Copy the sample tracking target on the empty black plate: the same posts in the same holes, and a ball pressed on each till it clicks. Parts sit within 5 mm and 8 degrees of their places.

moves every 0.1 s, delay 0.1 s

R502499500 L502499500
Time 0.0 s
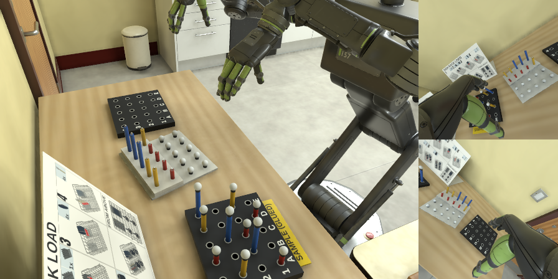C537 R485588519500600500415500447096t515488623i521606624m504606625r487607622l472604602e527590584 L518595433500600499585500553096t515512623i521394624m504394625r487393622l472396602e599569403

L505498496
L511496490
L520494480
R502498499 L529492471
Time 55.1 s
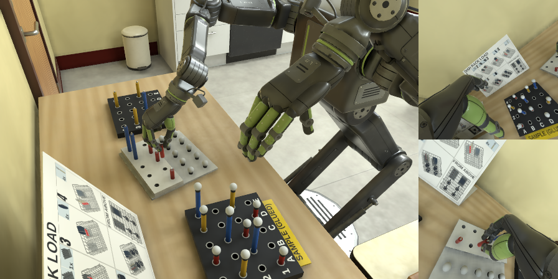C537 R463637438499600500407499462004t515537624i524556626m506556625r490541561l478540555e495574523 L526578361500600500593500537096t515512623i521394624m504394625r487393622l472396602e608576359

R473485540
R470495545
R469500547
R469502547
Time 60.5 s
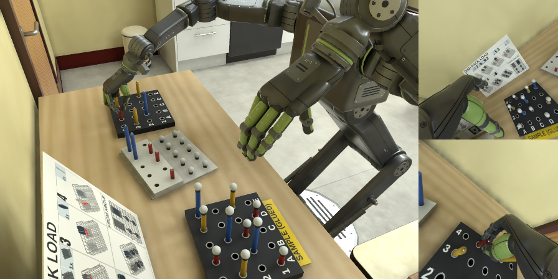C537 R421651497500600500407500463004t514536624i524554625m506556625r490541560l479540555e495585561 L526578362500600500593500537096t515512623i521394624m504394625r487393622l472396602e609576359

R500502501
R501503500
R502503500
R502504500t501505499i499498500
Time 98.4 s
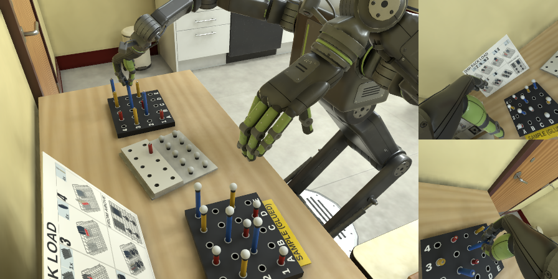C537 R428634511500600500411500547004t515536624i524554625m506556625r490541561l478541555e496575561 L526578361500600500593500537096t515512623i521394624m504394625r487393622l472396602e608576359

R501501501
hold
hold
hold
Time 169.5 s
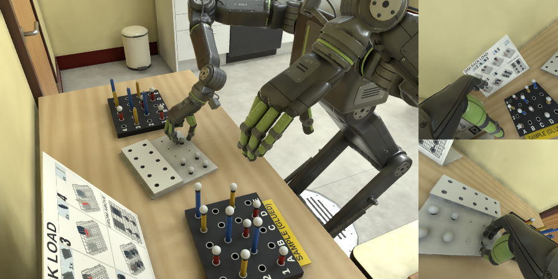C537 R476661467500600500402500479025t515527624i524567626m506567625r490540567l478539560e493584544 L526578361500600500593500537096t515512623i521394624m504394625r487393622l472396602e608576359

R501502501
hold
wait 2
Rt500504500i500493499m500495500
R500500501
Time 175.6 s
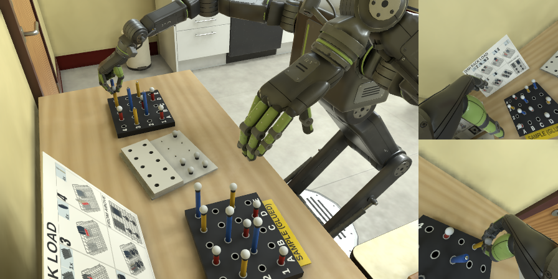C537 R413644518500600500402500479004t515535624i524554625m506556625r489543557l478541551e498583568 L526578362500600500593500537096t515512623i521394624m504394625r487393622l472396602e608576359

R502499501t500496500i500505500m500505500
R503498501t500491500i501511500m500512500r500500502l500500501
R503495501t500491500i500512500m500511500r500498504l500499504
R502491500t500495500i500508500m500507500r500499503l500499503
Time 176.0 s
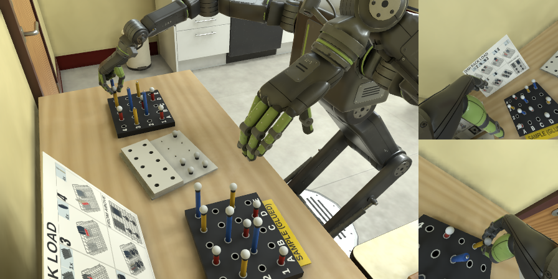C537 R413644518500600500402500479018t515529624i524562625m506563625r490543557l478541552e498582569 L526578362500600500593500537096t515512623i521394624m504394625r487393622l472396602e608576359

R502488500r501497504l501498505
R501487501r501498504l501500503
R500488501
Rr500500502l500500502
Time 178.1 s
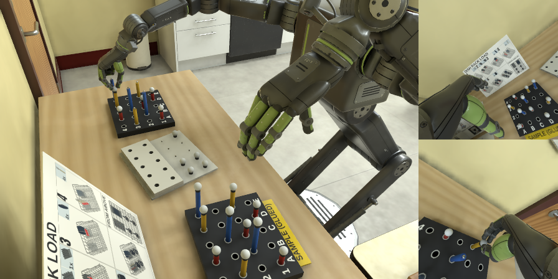C537 R413640518500600500402500479007t515534624i524557625m506557625r491540566l479540559e498580569 L526578362500600500593500537096t515512623i521394624m504394625r487393622l472396602e609575359

Rt503521492i497489496m499489495
Rr500500497l500500497
Rt503519493i498490496r500500497
Rt503518493l501501498
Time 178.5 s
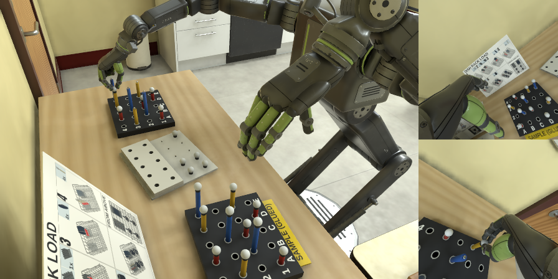C537 R413640518499600499402499479005t514536623i523556625m505556625r490540563l479540557e498581568 L526578362500600500593500537096t515512623i521394624m504394625r487393622l472396602e608576359

R502504502t503517494m500491495r500500497l501501498
R502506502t503516494i498491496l500501498
Rt502515495i498491497r500501497l500500498
R502506501m500492496l500500498
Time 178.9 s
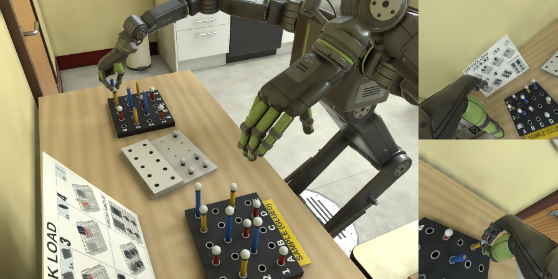C537 R413641518499600499402499479005t515536623i524556625m505555625r490540559l478541554e498581568 L526578361500600500593500537096t515512623i521394624m504394625r487393622l472396602e608576359

Ri498492497r500501498l500501498
Rt502514495r500501498l500501498
Rm500493496
R502502502t501508498i499495499m500496498
R501493502t500501500i500499500m500499500r500500501l500500501
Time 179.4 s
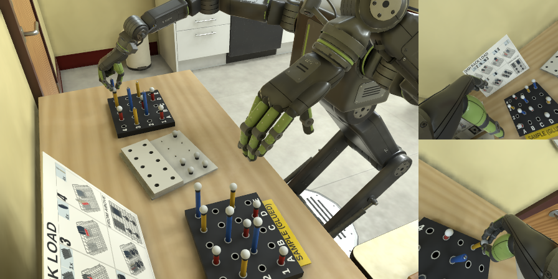C537 R413641518499600499402499479005t515536623i524556625m505555625r490541556l478542551e498581568 L526578361500600500593500537096t515512623i521394624m504394625r487393622l472396602e608576359

R502483500t500498500i500502500m500502500
R504471497t500496500i500504500m500504500
R510469491t500492500i501510500m500511500r500499502l500499501
R519478481500501500500t500492500i500510500m500511500r500500503l501498503
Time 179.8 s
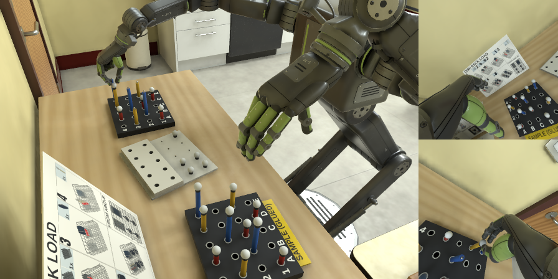C537 R415631516500600500402500479014t514531624i525560625m505560625r490541558l478541553e499577569 L526578362500600500593500537096t515512623i521394624m504394625r487393622l472396602e608576359

R527490472500502500500t501495501i499507500m501508500r500499504l500500503
R532501466500503500500m501503500l501499505
R535508463500504499500
R538511463500504499500r500500502e496494487
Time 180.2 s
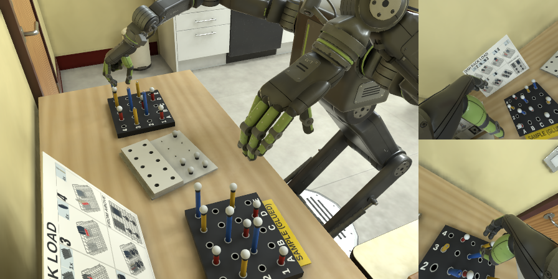C537 R426630505499600500401499483026t515526625i524567625m506568625r490540562l478540557e499574569 L526578362500600500593500537096t515512623i521394624m504394625r487393622l472396602e609576359

R540512466500503500500r500500502
R542512469500504500500r500500502l500500501
R544513472500504499500r500500502
R545513474500504499500r500500502
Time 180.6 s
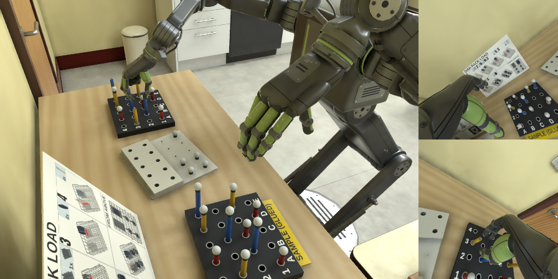C537 R445637489499600500401499489026t515526625i524567625m506568625r490540564l479540559e497573562 L526578361500600500593500537096t515512623i521394624m504394625r487393622l472396602e608576359

R545514476500504499500l500499501
R545516478500503499500
R541520481500503500500
R533526486
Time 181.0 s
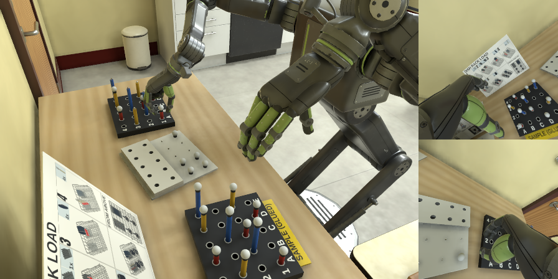C537 R462643480499600500400499494026t515526625i524567625m506568625r490540565l478539560e495574557 L526578361500600500593500537096t515512623i521394624m504394625r487393622l472396602e608576359

R523527491500501499500
R512521496500501499500
R504514500
R501508501e499502496
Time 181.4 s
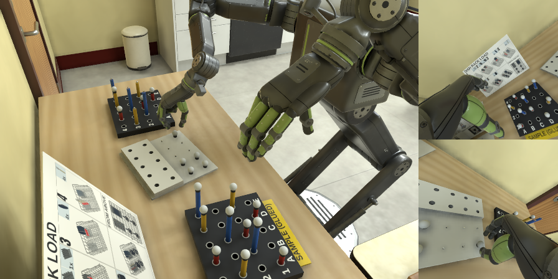C537 R470654476500600500400500496026t515526625i524567625m506568625r490540566l478539560e493579550 L526578361500600500593500537096t515512623i521394624m504394625r487393622l472396602e608576359

hold
R500500501
hold
hold
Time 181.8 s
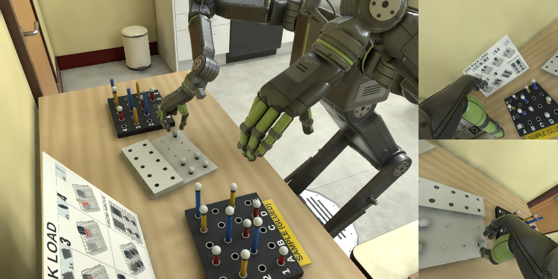C537 R470655476500600500400500496026t515526625i524567625m506568625r490540566l478539560e493579549 L526578361500600500593500537096t515512623i521394624m504394625r487393622l472396602e609575359

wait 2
R501505501
R501510501
R501513501
R501512501
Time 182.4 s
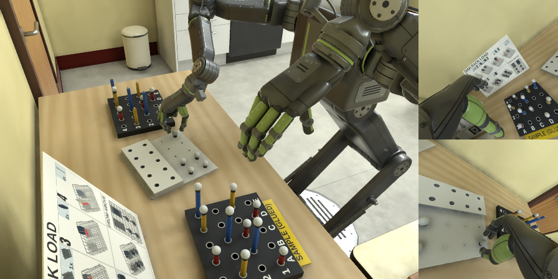C537 R470657476500600500400500496026t515526625i524567625m506568625r490540566l478539560e493581549 L526578361500600500593500537096t515512623i521394624m504394625r487393622l472396602e609575359

R501508502
R501504502
hold
R500500501
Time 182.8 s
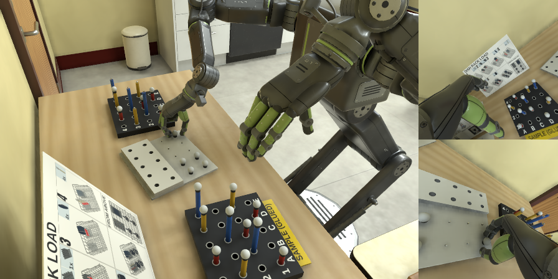C537 R470661476500600500400500496026t515526625i524567625m506568625r490540566l478539560e493583548 L526578361500600500593500537096t515512623i521394624m504394625r487393622l472396602e609575359

hold
hold
R501499501t500506500i500495500m500495500
R501500501
Rt500506500i500495500m500495500
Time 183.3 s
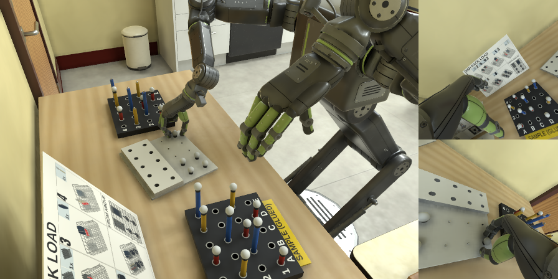C537 R470661476500600500400500496021t515529625i524565625m506565625r490540566l478539560e493583548 L526578361500600500593500537096t515512623i521394624m504394625r487393622l472396602e609575359

Rt500505500i500495500m500495500
Rt500505500i500495500m500495500
Rt500504500i500495500m500495500
Rt500504498i500499499m500499499
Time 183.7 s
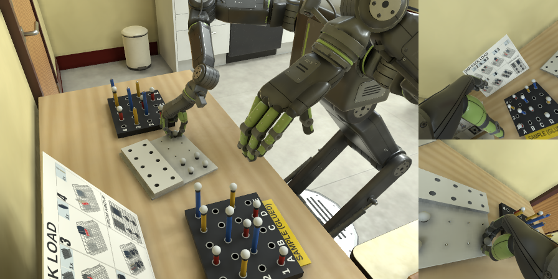C537 R470662476500600500400500496011t515534625i524560626m506560626r490540566l478539560e493583548 L526578361500600500593500537096t515512623i521394624m504394625r487393622l472396602e609575359

Rt500508497i499498499m500497498r500501498l501501498
Rt500509497i499497499r500500497
Rt500507498i499496499m500496498l501501497
R501498501r500500497
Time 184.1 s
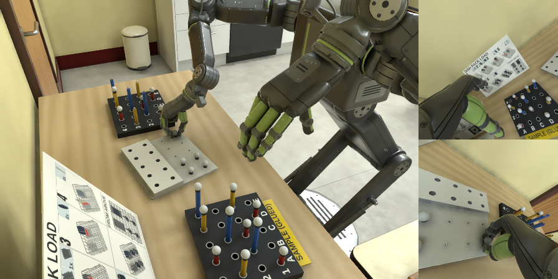C537 R470662476500600500400500496007t515537624i523559625m506559625r490540563l479540558e493583548 L526578361500600500593500537096t515512623i521394624m504394625r487393622l472396602e609575359

R500490501r500500497l500500498
R500480503l500500498
R498467507500501500500r500500497l500500498
R495459514500502500500
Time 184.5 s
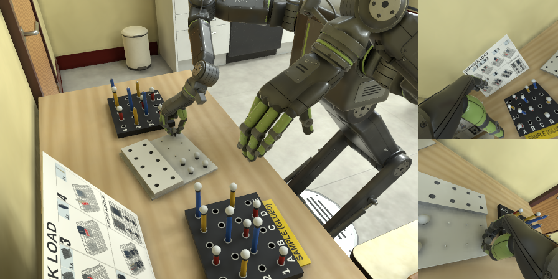C537 R470658476500600500400500496006t515537624i523558625m506559625r490540561l479540556e493581549 L526578361500600500593500537096t515512623i521394624m504394625r487393622l472396602e609575359

R490460525500503500500r500501497l500501498
R486467535500503500500
R483476543500503500500
R481484547500503500500r499501499l500501498
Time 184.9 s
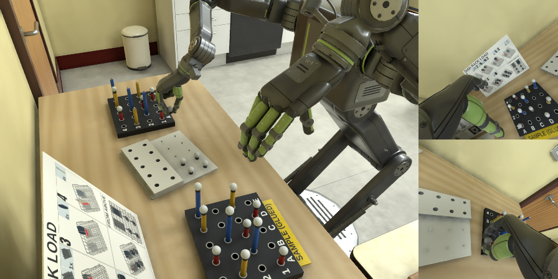C537 R465641488499600500400499500006t515537624i523558625m506559625r491541558l479541553e498572565 L526578361500600500593500537096t515512623i521394624m504394625r487393622l472396602e609575359

R478489548500503500500
R476490547500504500500
R473490545500504500500r500501499e517499528
R471491543500504500500
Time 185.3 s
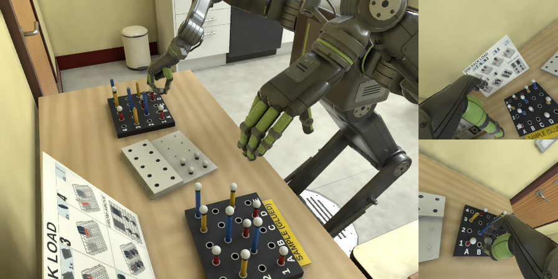C537 R455636508500600500400500506006t515537624i523558625m506559625r490542557l478542552e505573580 L526578362500600500593500537096t515512623i521394624m504394625r487393622l472396602e609575359

R469490541501504500500
R467490540501503501500
R466495538500503501500
R467501536500503501500
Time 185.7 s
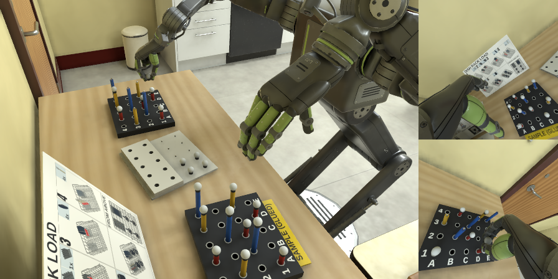C537 R443633523500600500400500510006t515537624i523558625m506559625r490542556l478542551e509574586 L526578362500600500593500537096t515512623i521394624m504394625r487393622l472396602e608576359

R474509529
R482516520500501500500
R491517511
R497514504500501501500
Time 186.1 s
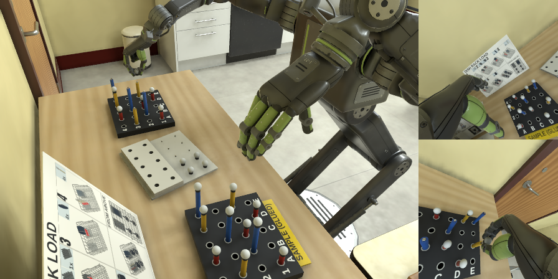C537 R431636536500600500401500513006t515537624i523558625m506559625r490542556l478542551e509576587 L526578362500600500593500537096t515512623i521394624m504394625r487393622l472396602e608576359

R501508501
R501504500
R501501500
hold
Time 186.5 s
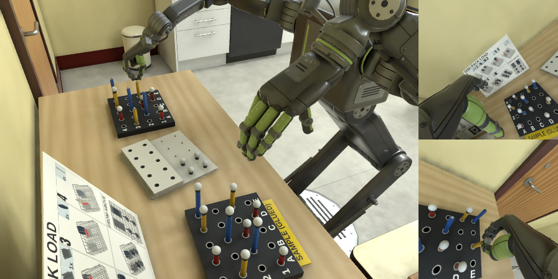C537 R430641537500600500401500514006t515537624i523558625m506559625r490542556l478542551e509578587 L526578362500600500593500537096t515512623i521394624m504394625r487393622l472396602e608576359

hold
R501500500
R501502501
R501503501e499497498
R501502501
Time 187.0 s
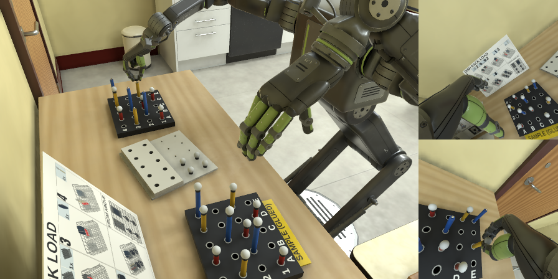C537 R430642537500600500401500514006t515537624i523558625m506559625r490542556l478542551e509578587 L526578362500600500593500537096t515512623i521394624m504394625r487393622l472396602e608576359

R500500500
R500501501
R501502501
R501501501
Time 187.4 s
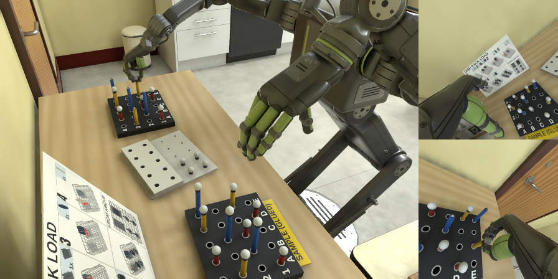C537 R430643537500600500401500514006t515537624i523558625m506559625r490542556l478542551e509578586 L526578362500600500593500537096t515512623i521394624m504394625r487393622l472396602e608576359

R501500500
hold
R501499500
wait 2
R501500501t500503499i500498499m500498499
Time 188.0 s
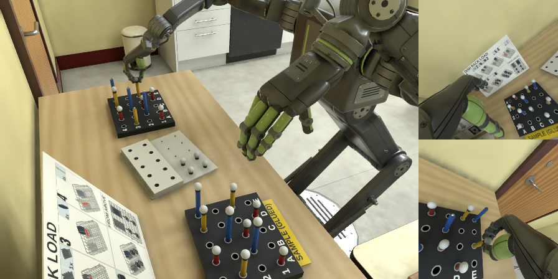C537 R430644537500600500401500514006t515537624i523558625m506559625r490542556l478542551e509578586 L526578362500600500593500537096t515512623i521394624m504394625r487393622l472396602e608576359

Rt500499500i500499500m500499500
R501500500t500498500i500502500m500502500
Rt500496500i500505500m500505500
R501498499t500492500i500509500m500509500r500499502l500499501
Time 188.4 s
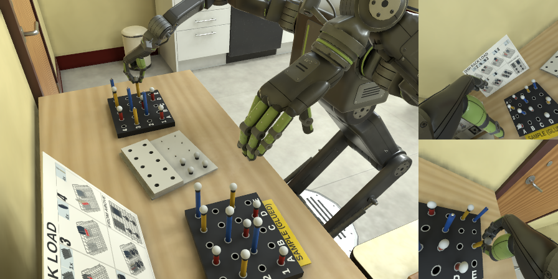C537 R430644537500600500401500514008t515536624i524558625m506559625r490542556l478542551e509578586 L526578362500600500593500537096t515512623i521394624m504394625r487393622l472396602e608576359

R501495499t500492500m500506500r500497503l500498504
R501490499m500504501r500499506l500499503
R501487500r500499504l501499505
R501488500r500500503l501499504
